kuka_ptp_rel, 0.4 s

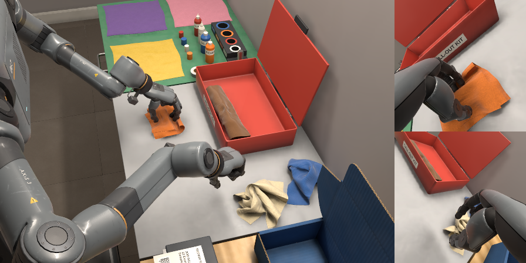R joints 33 80 -57 120 46 -34 38, 556 -231 120, 8 4 -100, 88 46 9, 20, tips 17 21 124, 26 72 125, 6 44 75, -13 40 67. L joints 10 44 -50 118 3 -68 62, 481 128 19, -1 -1 -100, -100 5 1, 40, tips 16 -16 124, 26 -76 125, 6 -70 124, -13 -40 66. Torso joints 691. Base. Camera 300 -844 971, 20 67 -72, 96 -28 1

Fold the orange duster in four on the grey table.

R: GRIP(20.1)
L: GRIP(26.5)
L: SET_thumb({thumb_x -0.5, thumb_y -3.8, thumb_z 0.1})
L: SET_index({index_x -0.5, index_y 5.7, index_z 0.1})
L: SET_middle({middle_x 0.0, middle_y 5.8, middle_z 0.2})
